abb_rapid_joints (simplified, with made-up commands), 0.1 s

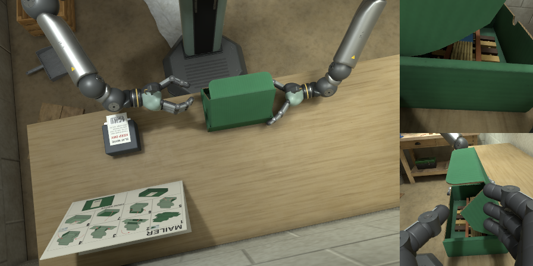R joints 23 66 -40 102 -42 47 124, 460 -173 1079, 4 98 -18, 100 -4 1, 39, tips 0 -29 145, 23 27 147, 0 27 147, -23 27 147. L joints 53 48 -99 75 -12 53 127, 485 121 901, -4 -96 -27, -100 4 1, 126, tips 0 91 134, 23 -96 134, 0 -89 136, -23 -87 138. Torso joints 858. Base. Camera 779 -193 2009, -19 4 -98, 19 98 0
T_ROB_R: MoveAbsJ [23.2,65.7,-40.1,102.0,-42.3,47.1,123.9], v10, fine, tool0;
T_ROB_R: g_MoveTo 38.5;
T_ROB_R: Set_thumb [0.0,-28.9,144.5];
T_ROB_R: Set_index [23.0,27.4,146.7];
T_ROB_R: Set_middle [0.0,27.3,146.7];
T_ROB_R: Set_ring [-23.0,27.3,146.5];
T_ROB_L: MoveAbsJ [53.0,48.5,-98.7,75.4,-12.0,53.5,126.6], v10, fine, tool0;
T_ROB_L: g_MoveTo 126.1;
T_ROB_L: Set_thumb [0.0,90.9,134.4];
T_ROB_L: Set_index [23.0,-95.6,133.5];
T_ROB_L: Set_middle [0.0,-88.9,136.3];
T_ROB_L: Set_ring [-23.0,-86.8,138.3];
Set_torso [858.1];
Set_base [0.0,0.0,0.0];

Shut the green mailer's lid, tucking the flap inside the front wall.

T_ROB_R: MoveAbsJ [25.1,64.7,-41.7,100.3,-43.7,48.1,121.6], v80, fine, tool0;
T_ROB_R: g_MoveTo 38.7;
T_ROB_R: Set_thumb [0.0,-29.0,144.5];
T_ROB_R: Set_index [23.0,27.4,146.8];
T_ROB_R: Set_middle [0.0,27.5,146.7];
T_ROB_R: Set_ring [-23.0,26.8,146.2];
T_ROB_L: MoveAbsJ [53.0,48.6,-98.7,75.6,-12.1,53.2,126.8], v10, fine, tool0;
T_ROB_L: Set_thumb [0.0,74.7,143.1];
T_ROB_L: Set_index [23.0,-91.8,136.3];
T_ROB_L: Set_middle [0.0,-85.4,138.4];
T_ROB_L: Set_ring [-23.0,-70.8,145.5];
Set_base [0.0,0.1,0.0];
